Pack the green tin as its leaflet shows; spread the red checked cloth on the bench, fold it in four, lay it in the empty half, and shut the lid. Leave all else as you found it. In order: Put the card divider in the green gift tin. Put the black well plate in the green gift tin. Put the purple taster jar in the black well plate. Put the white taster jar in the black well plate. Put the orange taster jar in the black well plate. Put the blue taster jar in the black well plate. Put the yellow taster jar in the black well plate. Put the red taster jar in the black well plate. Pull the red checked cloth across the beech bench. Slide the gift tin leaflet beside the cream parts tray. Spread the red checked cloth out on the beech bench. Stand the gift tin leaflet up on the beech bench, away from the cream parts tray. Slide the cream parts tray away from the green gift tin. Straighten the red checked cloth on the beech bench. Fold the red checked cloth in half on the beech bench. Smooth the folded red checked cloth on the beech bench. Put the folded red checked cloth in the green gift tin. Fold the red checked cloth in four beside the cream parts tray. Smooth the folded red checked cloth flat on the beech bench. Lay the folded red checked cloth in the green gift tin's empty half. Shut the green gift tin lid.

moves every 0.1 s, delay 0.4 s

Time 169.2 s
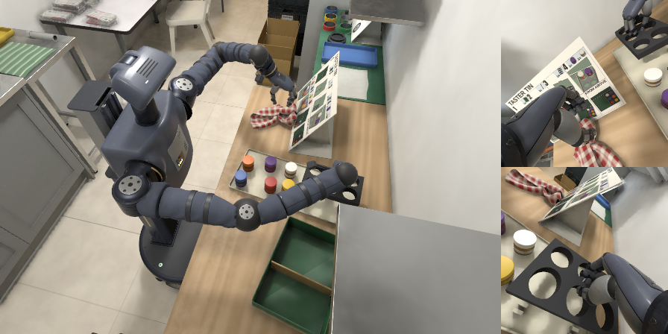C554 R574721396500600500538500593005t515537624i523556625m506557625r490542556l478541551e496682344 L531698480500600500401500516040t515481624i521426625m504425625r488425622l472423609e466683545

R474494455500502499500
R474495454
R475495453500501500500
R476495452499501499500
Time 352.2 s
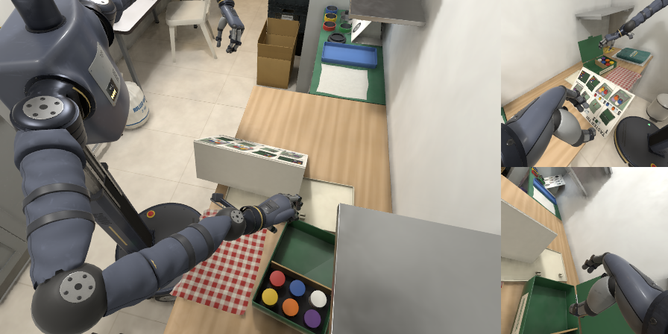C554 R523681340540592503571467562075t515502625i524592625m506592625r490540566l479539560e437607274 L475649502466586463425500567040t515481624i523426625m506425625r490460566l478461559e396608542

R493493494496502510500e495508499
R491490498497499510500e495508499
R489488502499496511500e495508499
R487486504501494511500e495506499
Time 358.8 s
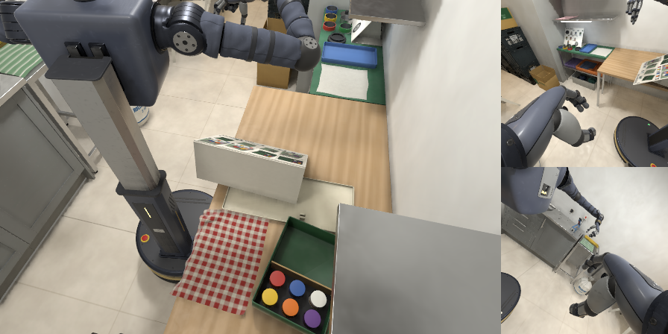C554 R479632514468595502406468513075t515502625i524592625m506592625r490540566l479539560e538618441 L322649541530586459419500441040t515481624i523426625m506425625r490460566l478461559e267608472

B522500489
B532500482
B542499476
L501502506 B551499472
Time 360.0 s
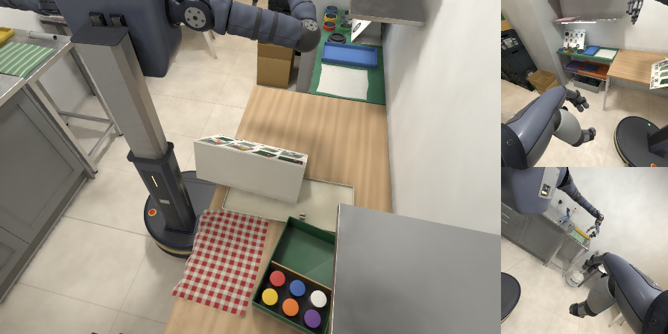C554 R491632545468595506408468523075t515502625i524592625m506592625r490540566l479539560e543618467 L338649588526586457414500449040t515481624i523426625m506425625r490460566l478461559e277609526

B549498476
B540499482
R498499498 L498499497 B530499487
B519499492
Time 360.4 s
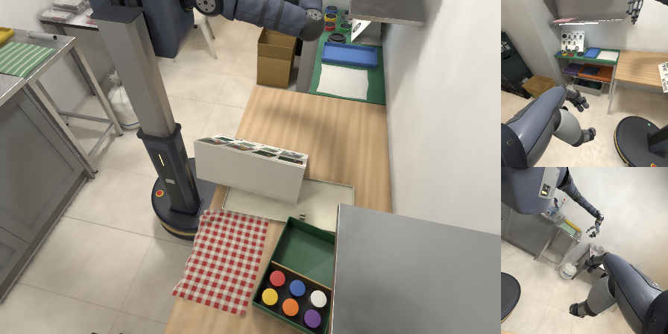C554 R505632565469595508411468532075t515502625i524592625m506592625r490540566l479539560e548618481 L356649623521586454409500458040t515481624i523426625m506425625r490460566l478461559e289609565

B509499496
B502499497
B499499492
B499499484
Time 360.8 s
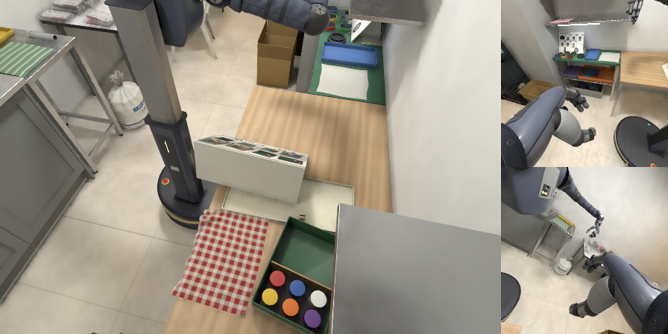C554 R514632576469595510413468537075t515502625i524592625m506592625r490540566l479539560e552618490 L370649643518586453407500463040t515481624i523426625m506425625r490460566l478461559e299609589

B500499476
R502501501 B500499468
L502500501 B500499461
B500499455
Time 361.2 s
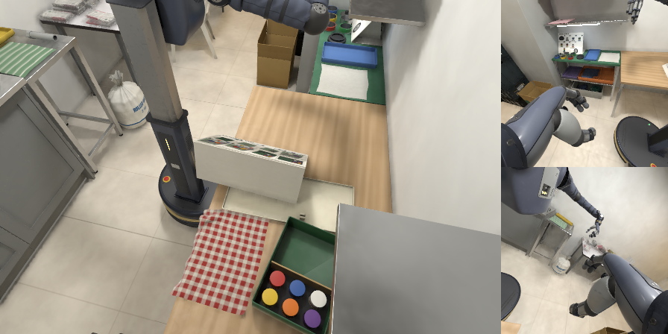C554 R515632575470595511413468538075t515502625i524592625m506592625r490540566l479539560e553618490 L372649645518586453406500465040t515481624i523426625m506425625r490460566l478461559e301609594

R500499498 L501499498 B500499449
B500499444
B500499438
R501500500 B500499433
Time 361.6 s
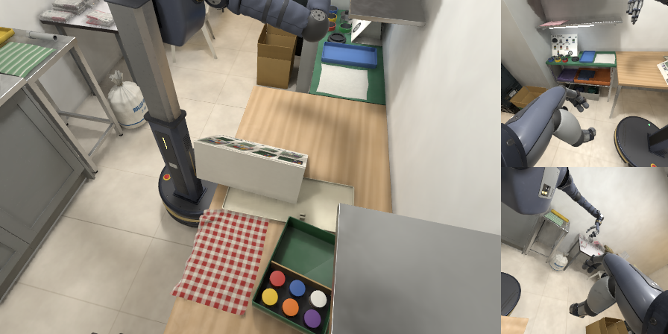C554 R521632567471595513417468546075t515502625i524592625m506592625r490540566l479539560e550618478 L384649649513586451404500473040t515481624i523426625m506425625r490460566l478461559e308609603

B500499429
B500499425
L500499499 B499499422
B499499419
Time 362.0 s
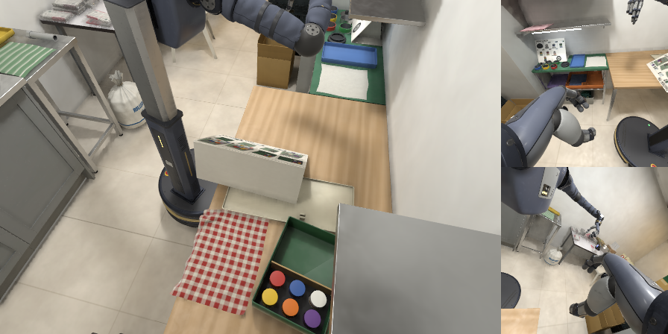C554 R528632548473595518426468559075t515502625i524592625m506592625r490540566l479539560e543618456 L407649651505586450401500490040t515481624i523426625m506425625r490460566l478461559e325609620

R499500499 B499499417
R499500499500501500500 L500500500 B500499415
B500499414
B500499414
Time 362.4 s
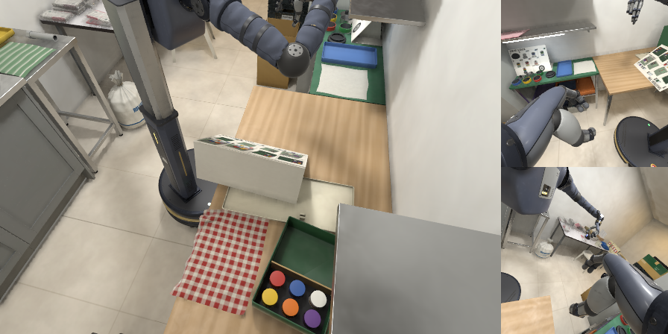C554 R534632523478595524441468574075t515502625i524592625m506592625r490540566l479539560e527618430 L438649650494586450401500512040t515481624i523426625m506425625r490460566l478461559e351609638

B499499415
B499499416
B499499418
B499499420
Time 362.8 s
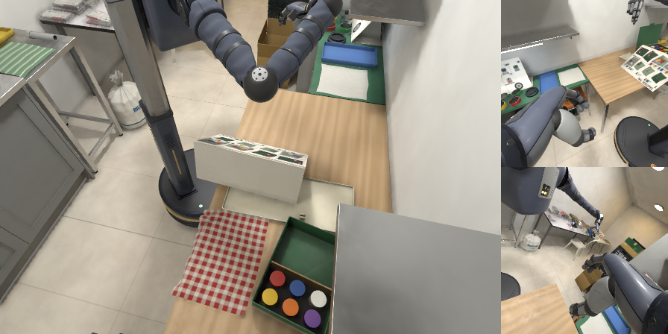C554 R532632493485595529462468587075t515502625i524592625m506592625r490540566l479539560e502619405 L472649640482586453407500536040t515481624i523426625m506425625r490460566l478461559e384609650

B499499423
B499499426
B499499431
R500500500 B499499436
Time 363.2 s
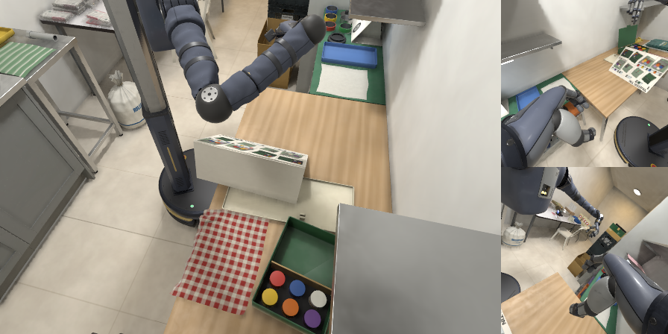C554 R524632465492595532484468593075t515502625i524592625m506592625r490540566l479539560e473619387 L502649622471586459419500558040t515481624i523426625m506425625r490460566l478461559e420609654

B499499441
R500499501 B499498447
L499500501 B499498453
R500500501 B499498459
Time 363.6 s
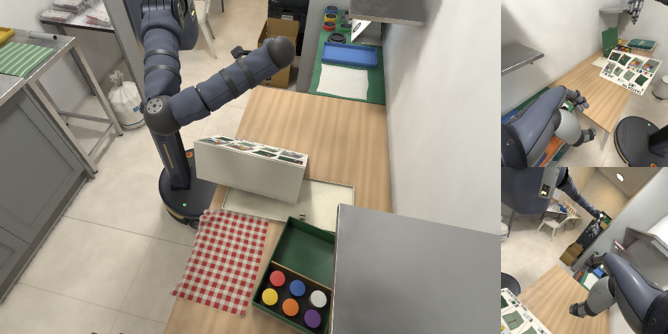C554 R511632442499595532505468594075t515502625i524592625m506592625r490540566l479539560e444619377 L524649601462586467433500575040t515481624i523426625m506425625r490460566l478461559e450609650

B499498466
R500500501 B500498473
R500500501500499500500 L500500501 B500498480
B499498487
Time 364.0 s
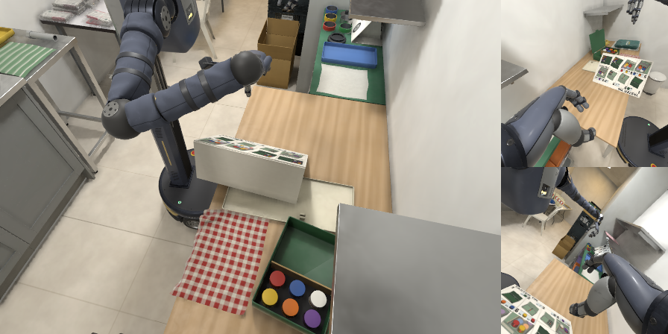C554 R498632428505595532520468592075t515502625i524592625m506592625r490540566l479539560e422619374 L537649582458586473446500584040t515481624i523426625m506425625r490460566l478461559e472609642

R501500501 L500500502
hold
hold
hold
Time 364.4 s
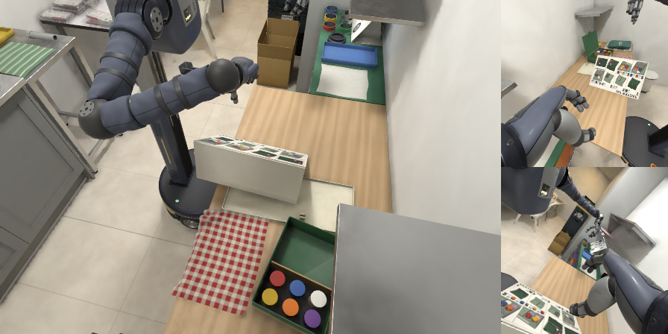C554 R491632421507595532528468590075t515502625i524592625m506592625r490540566l479539560e410619374 L542649572455586477454500589040t515481624i523426625m506425625r490460566l478461559e483609637

hold
B500500500
Rt500499500i500502500
Rt500495500i499506501m499504501r500497509l500500502
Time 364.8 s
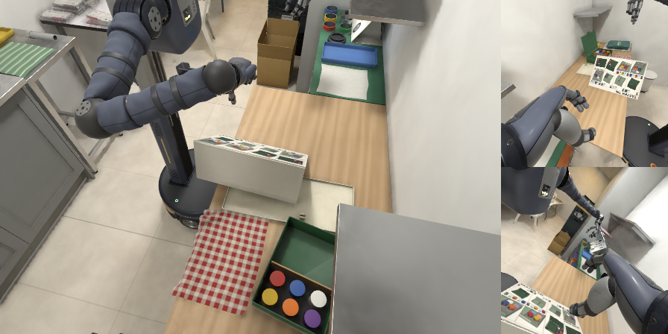C554 R490632421507595532528468590075t515502625i524592625m506592625r490540566l479539560e409618374 L543649571455586477455500589040t515481624i523426625m506425625r490460566l478461559e484609637

Rt500490499i498508500m499509500r498510538l501499522
Rt500488499i498511499m498512500r496536553l497520544
Rm498510499r497563542l491554542
Rt500496499i499505499r499552517l492559520
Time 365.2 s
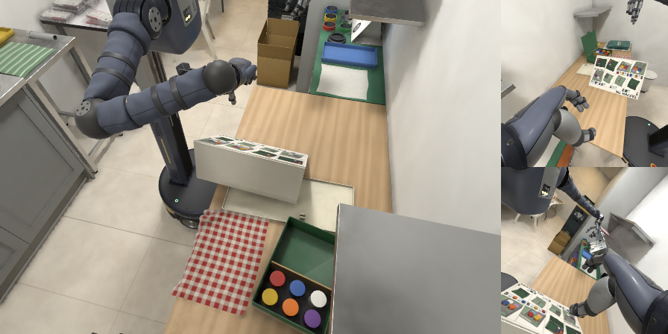C554 R490632421507595532529468590076t515501625i524593625m506592625r490540567l479539560e409618374 L543649571455586477455500589040t515481624i523426625m506425625r490460566l478461559e484609637

Rl496543497
Rm500501500r501513498l501516494
Rl501508496
Rl500504498 Lt500502500i500496501m500499500r500500501
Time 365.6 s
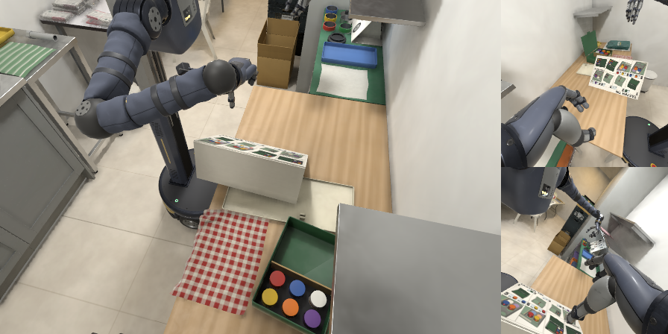C554 R490632421507595532528468590096t515489623i522605624m504605625r486586624l473574610e409618374 L543649571455586477455500589040t515481624i523426625m506425625r490460566l478461559e484609637

Lt500511501i500487502m500492501r500502510l501501504
Lt500522501i499476501m499480502r499492536l501500523
Lt500523500i498476499m498478502r497459553l498479545
Lt500520497i498486498m498479499r498433541l491445540
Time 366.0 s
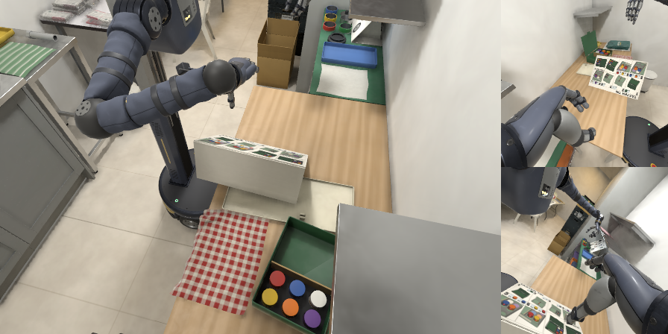C554 R490632421507595532528468590096t515488623i521606624m504607625r488606622l472603603e409618374 L543649571455586477455500589041t515481624i523426625m506425625r490460566l478461559e484609637

Li499493498m499487498l492441519
Ll496461499
Lr500491498l501484495
Ll501492496
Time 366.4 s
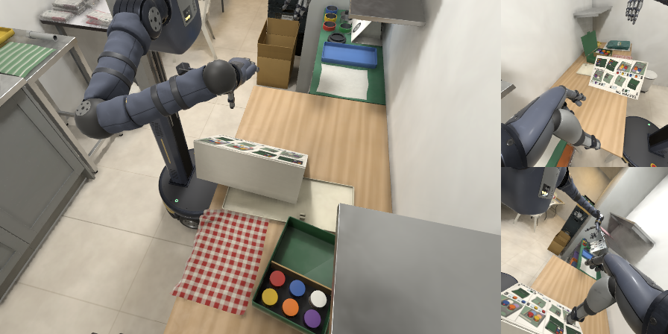C554 R490632421507595532528468590096t515488623i521606624m504607625r488607622l472604602e409618374 L543649571455586477455500589088t515504625i522399626m505404627r488438616l478452598e484609637

R500501500 L500501500r500498500
R500505500e500506500 L500505500e500506500
R500511500e500512500 L500511500e500512500
R500517500e500517500 L500517500e500517500
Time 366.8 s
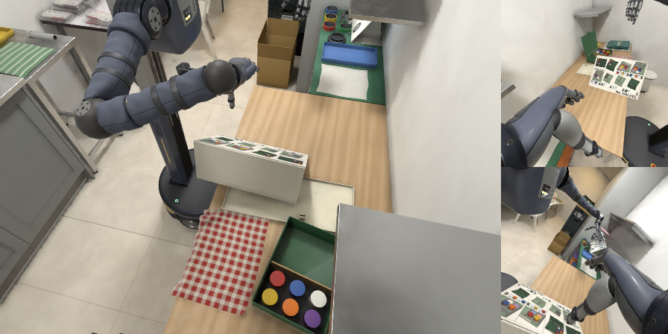C554 R490632421507595532528468590096t515488623i521606624m504607625r488607622l472604602e409618374 L543649571455586477455500589096t515512623i522395624m504394625r487394622l472400604e484609637

R500521500e500520500 L500521500e500519500
R500525500e499524501 L500526500e500522500
R500524500e499523501 L500524500e500522500
R500522500e500521500 L500522500e500520500
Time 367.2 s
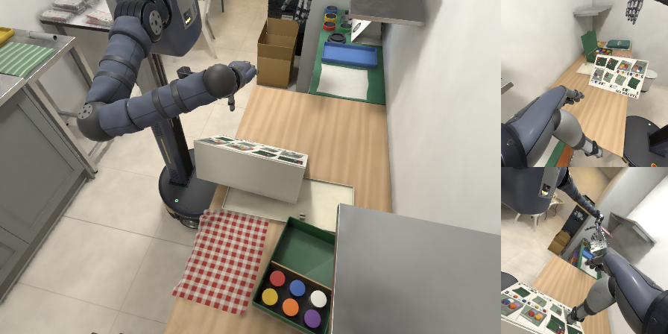C554 R490636421507595532528468590096t515488623i521606624m504607625r488607622l472604602e409621375 L543652571455586477455500589096t515512623i522395624m504394625r487393622l472396602e484611637

R500521500e500521500 L500520500e500520500
R500519500e500520500 L500519500e500520500
R500519500e500519500 L500519500e500520500
R499519500e500519500 L500520500e500520500
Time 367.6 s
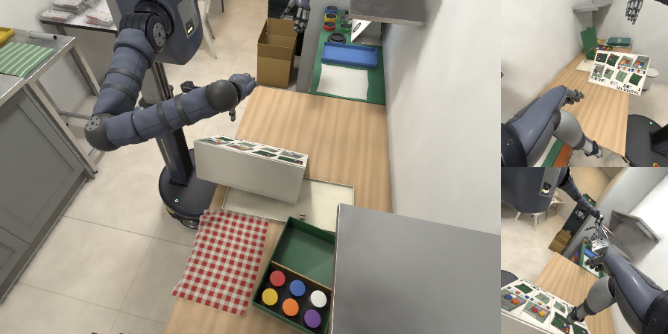C554 R490646421507595532528467590096t515488623i521606624m504607625r488607622l472604602e409630375 L543663571455586477455500589096t515512623i522395624m504394625r487393622l472396602e484620636

R499519500e500519500 L500519500e500520500
R500520500e500520500 L499520500e500519500
R500520500e500519500 L499520500e500519500
R500518500e500519500 L500518500e500519500
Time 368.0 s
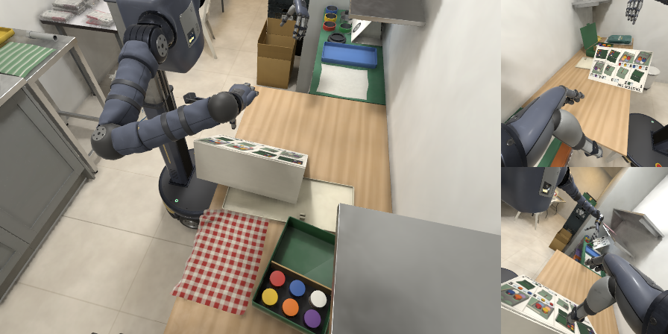C554 R490655421507595532528468590096t515488623i521606624m504607625r488607622l472604602e409639375 L543671571455586477455500589096t515512623i522395624m504394625r487393622l472396602e484628636

R500518500e500519500 L500518500e500519500
R500518500e500519500 L500518500e500519500
R500519500e500518500 L500519500e500519500
R500518500e500518500 L500519500e500518500
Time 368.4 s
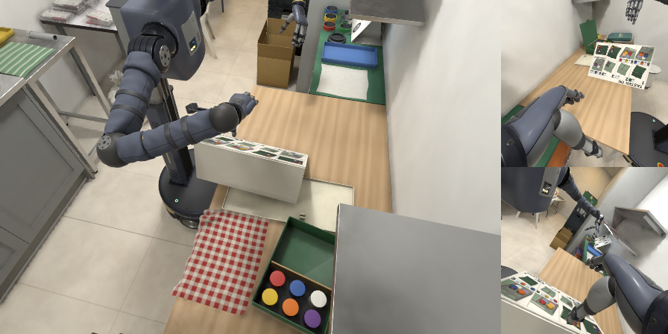C554 R490663421507595532528468590096t515488623i521606624m504607625r488607622l472604602e409648375 L543680571455586477455500589096t515512623i522395624m504394625r487393622l472396602e484637636

R500518500e500518500 L500518500e500518500
R500517500e500518500 L500517500e500518500
R500517500e500517500 L500517500e500518500
R500517500e500517500 L500516500e500517500
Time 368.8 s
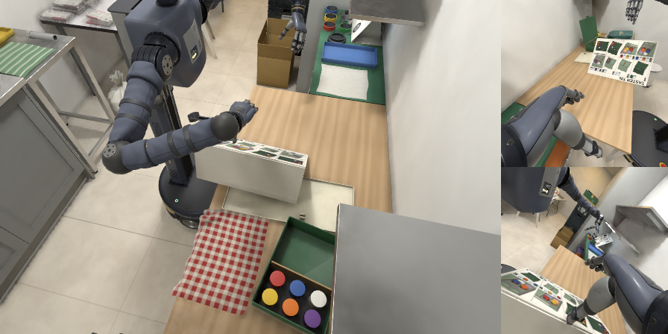C554 R490671421507595532528468590096t515488623i521606624m504607625r488607622l472604602e409656375 L543688571455586477455500589096t515512623i522395624m504394625r487393622l472396602e484645636

R500515500e500516499 L500514500e500516500
R500511500e501513498 L500510500e500516501
L500505500
hold
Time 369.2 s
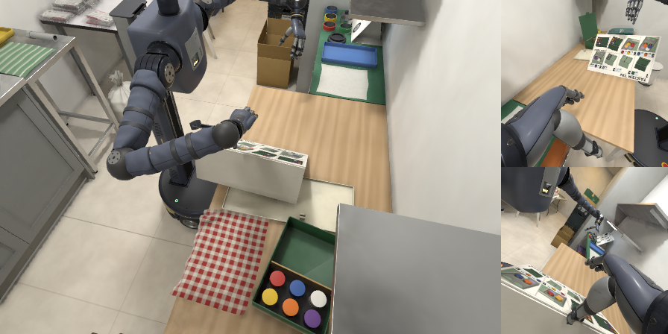C554 R490678421507595532528468590096t515488623i521606624m504607625r488607622l472604602e409663375 L543695571455586477455500589096t515512623i522395624m504394625r487393622l472396602e484653636

R499500500
L499501500
hold
hold
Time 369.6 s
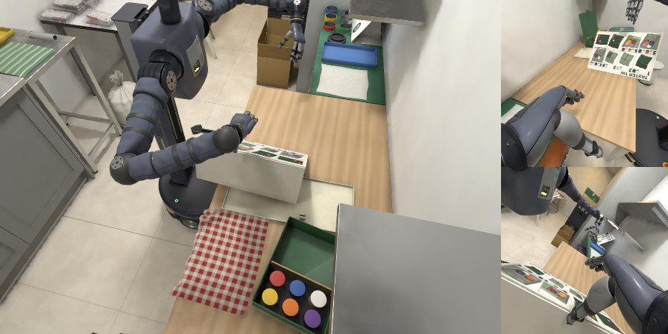C554 R490682421507595532528468590096t515488623i521606624m504607625r488607622l472604602e409668374 L543699571455586477455500589096t515512623i522395624m504394625r487393622l472396602e484659637

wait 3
R503507494t500506501i500497501m500497500r500498500l500498501 Lt500494502i500502501m500502500r500503500l500502501
R507513487499500500500t500509501i500489501m500489500r500489500l500492504 Lt500483502i499511501m500511500r500511500l500508504
R509518482499500499500t500508501i500489501m500487500r500489500l500492504 Li500511501m500512500r500511500l500508504
R509521481499500499500t500506500m500489500r500490499 Lt500489500i500512500m500512500r500511500
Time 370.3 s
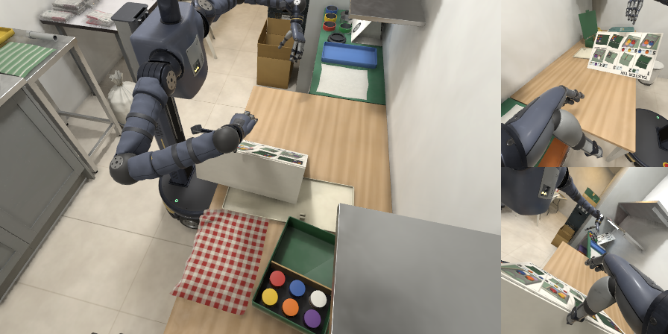C554 R490682421507595532528468590096t515488623i521606624m504607625r488607622l472604602e409668374 L543699571455586477455500589096t515512623i522395624m504394625r487393622l472396602e484658637

R508523486t500505500i500496500r500496500l501496502 Lt500492500i500510500m500512500r500511500l500506503
R507523492i500498500m500499500r500497500 Lt500490500i500511500m500512500r500511500l500513503
R505523498499500499500t500510501i500494500m500497500 Lt500488500i500511500m500512500r500511500l500518502
R504522502t500502500i500499500m500499500 Li500511500m500512500r500512500
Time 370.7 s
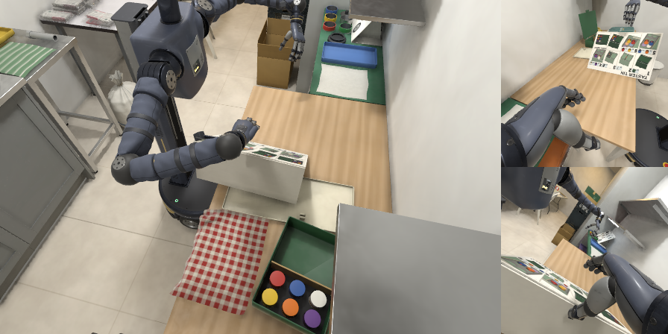C554 R492687416508595531528468590085t515496624i521596626m504597625r488597622l472598606e410670375 L543699571455586477455500589079t515498625i521405626m504404625r488403622l472402606e484658637

R503521504l500499500 Lt500491500i500512500m500512500r500512500l500511500
R502520505m500501500 Lt500492500i500506500m500505500r500510500l500505500
R501519506t500498500e499506503 Lt500497500i500505500m500504500l500504500
R501516505l500499501e499503502 Lm499501500
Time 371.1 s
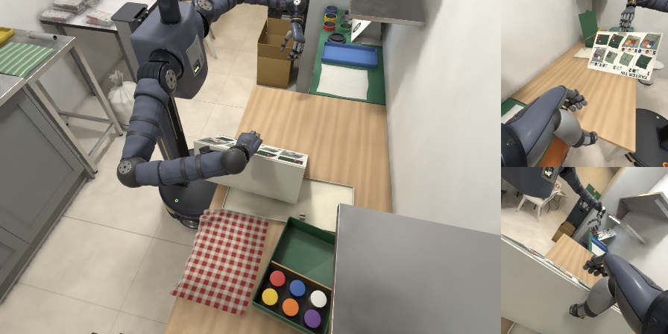C554 R495697412508595530528469591074t515503624i521591625m504591625r488592622l473594607e412675376 L543699571455586477455500589053t515487625i521418626m504418625r488416622l472417610e484658637

R501510503 Lt500496498i500505499m500503499
Lt500499500i500501500m500501500
Rl500501500 Lt500499500m500501500
hold
